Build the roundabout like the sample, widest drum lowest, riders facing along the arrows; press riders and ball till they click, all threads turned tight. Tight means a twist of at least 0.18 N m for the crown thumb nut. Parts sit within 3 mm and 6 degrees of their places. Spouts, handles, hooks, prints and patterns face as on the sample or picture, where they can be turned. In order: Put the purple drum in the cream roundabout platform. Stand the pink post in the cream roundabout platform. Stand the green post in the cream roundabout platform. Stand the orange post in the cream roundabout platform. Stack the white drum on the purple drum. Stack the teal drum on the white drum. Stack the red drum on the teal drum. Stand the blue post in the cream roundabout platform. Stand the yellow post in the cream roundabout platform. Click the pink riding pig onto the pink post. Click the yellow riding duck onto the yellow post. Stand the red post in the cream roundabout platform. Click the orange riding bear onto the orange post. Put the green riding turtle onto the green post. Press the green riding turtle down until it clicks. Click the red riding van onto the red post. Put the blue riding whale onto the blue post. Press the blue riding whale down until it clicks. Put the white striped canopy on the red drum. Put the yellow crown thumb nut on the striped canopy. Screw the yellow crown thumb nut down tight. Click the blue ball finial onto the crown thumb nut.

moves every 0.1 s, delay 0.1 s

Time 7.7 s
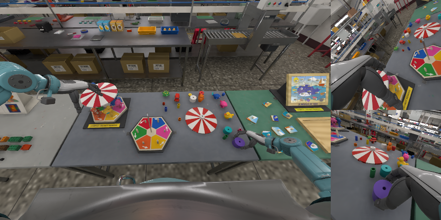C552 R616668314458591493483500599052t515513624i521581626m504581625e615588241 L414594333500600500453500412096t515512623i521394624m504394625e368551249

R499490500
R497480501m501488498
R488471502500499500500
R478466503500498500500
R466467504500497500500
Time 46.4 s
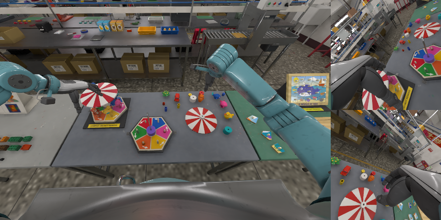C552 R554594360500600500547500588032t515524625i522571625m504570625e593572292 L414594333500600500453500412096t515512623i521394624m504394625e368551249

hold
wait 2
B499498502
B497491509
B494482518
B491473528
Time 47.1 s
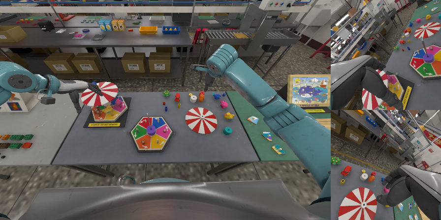C552 R554594360500600500547500588032t515524625i522571625m504570625e594572292 L414594333501600500453500412096t515512623i521394624m504394625e368551250

B488465536
B486457544
B485451551
B484446556
B483441560
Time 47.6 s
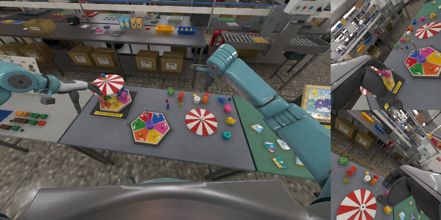C552 R554594360500600500547500588032t515524625i522571625m504570625e592572291 L414594333500600500453500412096t515512623i521394624m504394625e366551253

B482438564
B481437566
B481437565
B482437564
B483440562
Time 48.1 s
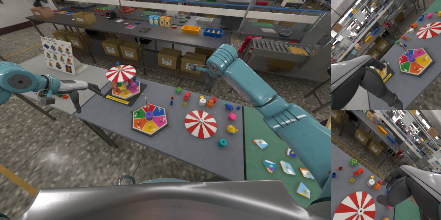C552 R554594360500600500547500588032t515524625i522571625m504570625e592572292 L414594333500600500453500412096t515512623i521394624m504394625e365551254

B483444558
B484450552
B486456546
B489463539
B491471530
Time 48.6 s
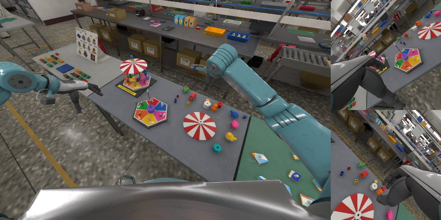C552 R554594360500600500547500588032t515524625i522571625m504570625e592572292 L414594333500600500453500412096t515512623i521394624m504394625e366551252

B493480521
B496489512
hold
hold
hold
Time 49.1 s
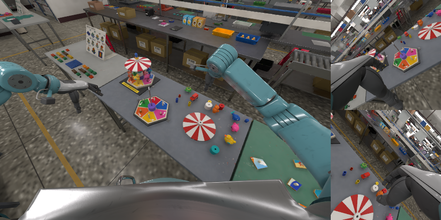C552 R554594360500600500547500588032t515524625i522571625m504570625e593572292 L414594333500600500453500412096t515512623i521394624m504394625e368551249

hold
hold
R500501500 L500501500
R500504500e497508500 L500505500e500506500
R500510500e495517500 L500510500e500512501
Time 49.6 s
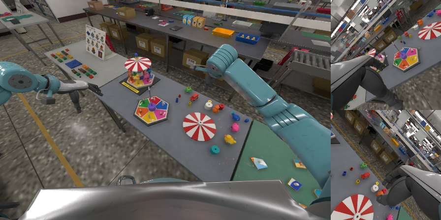C552 R554594360500600500547500588032t515524625i522571625m504570625e593572292 L413594333500600500453500412096t515512623i521394624m504394625e368551249

R500516500e494524500 L500515500e500517501
R500519501e494527500 L500519501e500521501
R499523501e495529500 L500523501e500523501
R500526500e495531499 L500526500e500523501
R500524500e496529500 L500524500e499521500
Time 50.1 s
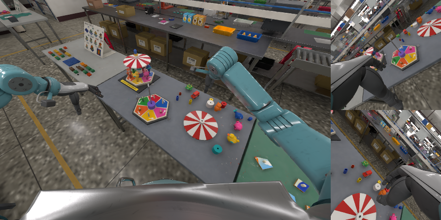C552 R554596358500600500547500588032t515524625i522571625m504570625e591575290 L414595332500600500453500412096t515512623i521394624m504394625e368552247

R500523500e497527501 L500522500e499521501
R500522500e497526502 L500521500e499521501
R500520500e497525503 L500520500499500500500e499520501
R500519500e497525503 L499520500e499519501
R500521500499500500500e497526502 L499521500e499519501
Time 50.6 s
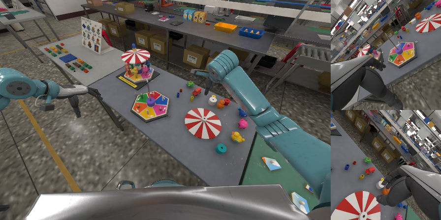C552 R554596355500600500547500588032t515524625i522571625m504570625e589579287 L414596329500600499453500412096t515512623i521394624m504394625e368552245

R500521500e497525502 L500520500e498518501
R500521500e498525502 L501520500e498518501
R500520500e498526502 L500520500e498518501
R500520500e497526502 L500521500e498518501
R500520500e497526502 L500520500e498517501
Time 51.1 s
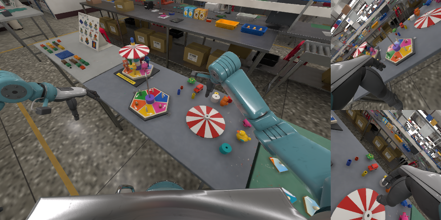C552 R554596352500600499547501588032t515524625i522571625m504570625e588582285 L414596325500600499453499412096t515512623i521394624m504394625e367550242

R500520500e498526503 L500520500e498517501
R500520500e498527503 L500520500e498517501
R500521500e497527503 L500522500e498517501
R500521500e500524503 L500522500e498516501
R500519500e507518505 L500519500e498514501
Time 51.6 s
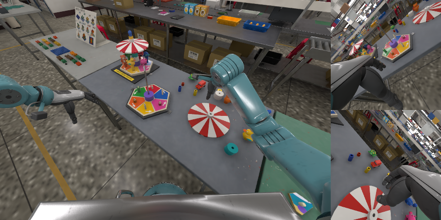C552 R554596347500600499547501588032t515524625i522571625m504570625e587585282 L414596321500600499453499412096t515512623i521394624m504394625e366548238

R500518500e512512507 L500517500e498513500
R500515500501500500500e513510509 L500515499e498511500
R500510500e510508508 L500510500e498508500
Re505504505 L500505500501500500500e499504499
hold
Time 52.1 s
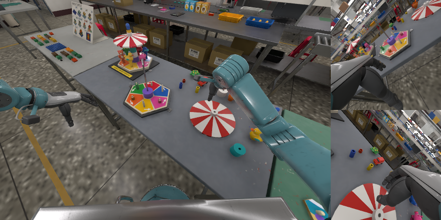C552 R554593343500600500547500588032t515524625i522571625m504570625e592582281 L414593316500600499453500412096t515512623i521394624m504394625e365544234

L500500499
hold
R500502500
Ri499499500
R503497502500501501500t500494500i499505500m500506500
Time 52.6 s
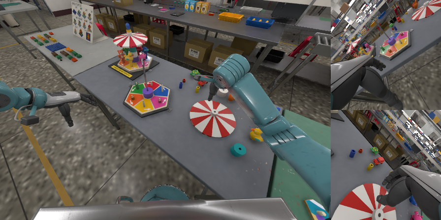C552 R554593343500600500547500588032t515524625i522571625m504570625e592582282 L414593316500600500453500412096t515512623i521394624m504394625e365544233

R508491507501502502500t500489500i500511500m500511500
R517492514503503504500t500484500i500516500m501516500
R526498522504505507500t500482500i500517500m501517500
R533506528506507510500t500485500i500514500m500515500
R538512532508509511500m500509500
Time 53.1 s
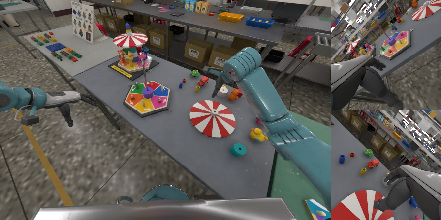C552 R563591351492600505553500585068t515505625i521589626m504589625e595580281 L414593316500600500453500412096t515512623i521394624m504394625e365544234

R540517534508509512500
R540519534509509511500e511503488
R536521530509509510500
R531522525508508509500
R522522518507506507500
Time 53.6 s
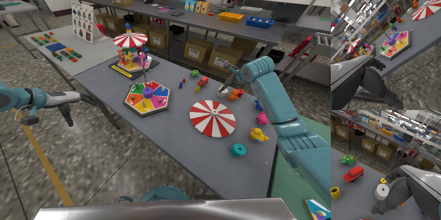C552 R582600368474594522566501575081t515499625i521594626m504595625e601582275 L414593316500600500453500412096t515512623i521394624m504394625e365544234

R512519510506505504500
R505513504503503502500
hold
R500502500
hold
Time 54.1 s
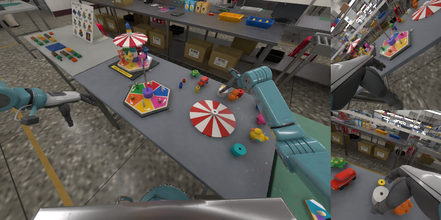C552 R587607373470591529570500571081t515499625i521594626m504595625e600585272 L414593316500600500453500412096t515512623i521394624m504394625e365544234

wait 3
R499500501
hold
hold
R500501500t500498500
R500509499t500504500i500495500m500494500
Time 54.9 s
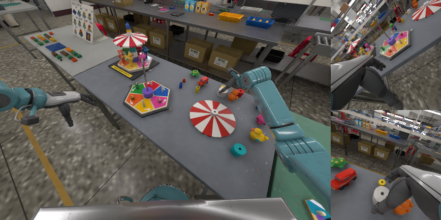C552 R587607373470591529570500571081t515499625i521594626m504595625e600585273 L414593316500600500453500412096t515512623i521394624m504394625e365544234

R500518499t500510500i500489500m500488500
R500518499501500501500i500489500m500488500
R500512500t500509500i500489500m500488500
R500506500500500500500t500509500i500489500m500488500
Rt500509500i500488500m500488500
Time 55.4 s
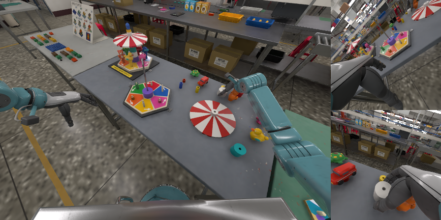C552 R587613373469590530570500571059t515508625i521582626m504582626e599588270 L414593316500600500453500412096t515512623i521394624m504394625e365544234

Rt500508500i500489500m500494500
Rt500498499i500499499m500499499
Rt500510498i500495498m500497498
Rt501522496i499488497m500494498
R499498500t502530494i499483496m500491498
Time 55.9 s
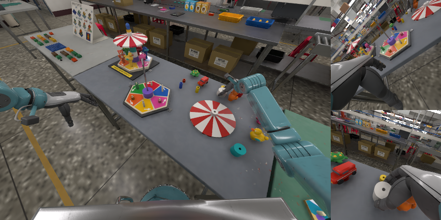C552 R587614373470591530570500571047t515512624i521573625m504574625e599588270 L414593316500600500453500412096t515512623i521394624m504394625e365544234

R496491500500499500500
R491482501500497500500t502530494i499480495m500488497
R482475503500494500500
R471473504500491500500
R461472505500489500500
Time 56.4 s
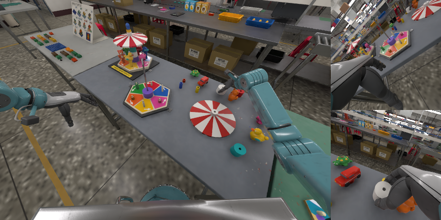C552 R582607373468591528567500575044t515514624i521573625m503572625e599586273 L414593316500600500453500412096t515512623i521394624m504394625e365544234

R456472505500488500500
R453473505500488500500e486489521
R453474506500488500500
R453473506500487500500
R453473505500487500500
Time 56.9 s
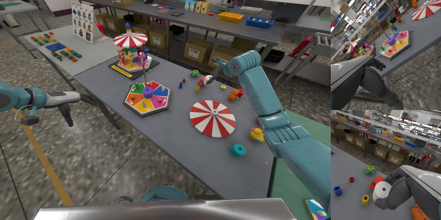C552 R559592376463591521549500587043t515514624i520572625m503572625e591581283 L414593316500600500453500412096t515512623i521394624m504394625e365544234

R452474506500487501500
R452474506500488501500
R452474506500488500500
R453473505500487500500
R453473504500487500500
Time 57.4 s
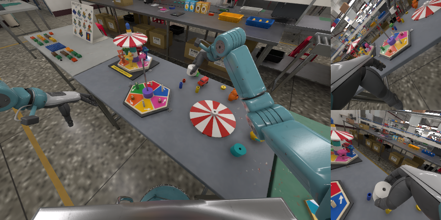C552 R533578378459591511527500596043t515514624i520572625m503572625e578572295 L414593316500600500453500412096t515512623i521394624m504394625e365544234

R452474502500488500500
R452474499500488501500
R453473496500488501500
R454473492501488500500
R453474489501487500500
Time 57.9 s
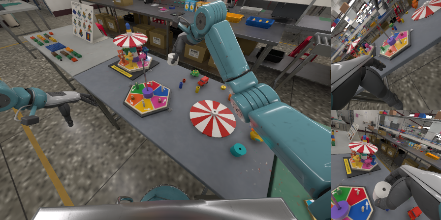C552 R507564378457591501504501600043t515514624i520572625m503572625e562559302 L414593316500600500453500412096t515512623i521394624m504394625e365544234

R454475485500487500500e477475504
R455476483500488500500e483472504
R459481483500489501500e487474503
R464489485500491501500e490479501
R475498490500493500500e495487500
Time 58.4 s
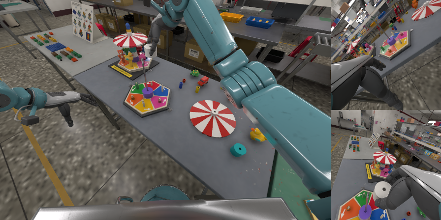C552 R482551370459591492481500598043t515514624i520572625m503572625e550546305 L414593316500600500453500412096t515512623i521394624m504394625e365544234

R486506494500495500500e500495501
R494507498e502500500
hold
hold
hold
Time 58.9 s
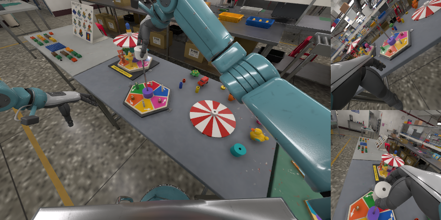C552 R475552367459591489474500596043t515514624i520572625m503572625e549542305 L414593316500600500453500412096t515512623i521394624m504394625e365544234

R500502502501500499500
R499504502501500497500e500495500
R499505501e501495501
R500507501e503499501
R500514500
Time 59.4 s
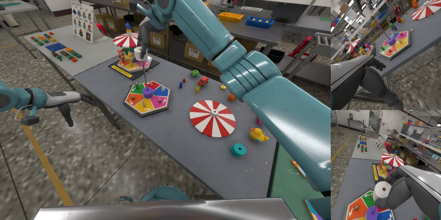C552 R475553367462592490474500596043t515514624i520572625m503572625e549541305 L414593316500600500453500412096t515512623i521394624m504394625e365544234

R500520500 L500500500
R500528500t501530493m501489497
R500535500
R500543500
R500547500
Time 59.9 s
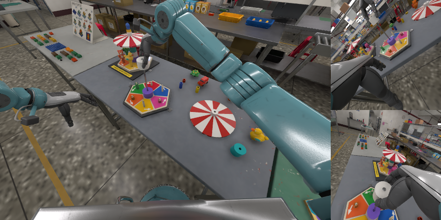C552 R474566367462592489474500596043t514514624i520572625m504572625e552548304 L414593316500600500453500412096t515512623i521394624m504394625e365544233

R500547500
R500543500
R501537500
R501532500e502512496
R500526500
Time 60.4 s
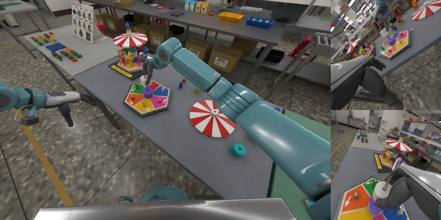C552 R474589367462592489473500596043t514514624i520572625m504572625e553562301 L414593316500600500453500412096t515512623i521394624m504394625e365544233

R500521500
R500515500
R500509500
R500505500
hold
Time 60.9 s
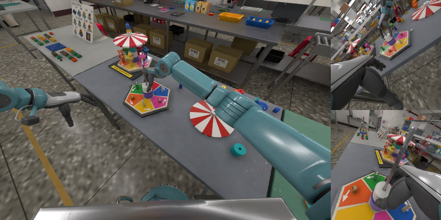C552 R475600367462592489473500596043t514514624i520572625m504572625e553566300 L414593316500600500453500412096t515512623i521394624m504394625e365544234

hold
R500501500t501516498i500490498m501494498
R500502500t500499500i500499500m500499500
R500501500i500501500m500501500
R500500500t500499500i500502500m500502500
R500499500t500499500i500503500m500503500
R502497500t500498500i500503500m500503500
R509493501500498500500t500494500i500509500m500510500
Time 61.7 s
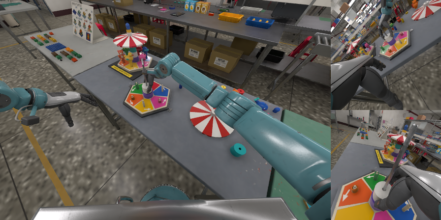C552 R474600367462592489474500596049t515511624i521575625m504575625e553566300 L414593316500600500453500412096t515512623i521394624m504394625e365544234

R517490502500495500500t500490500i500514500m500515500
R527489498500490501500t500492500i500513500m500513500
R534490493500485502500t500496500m500508500
R538492486499483502500
R538495480498482502500
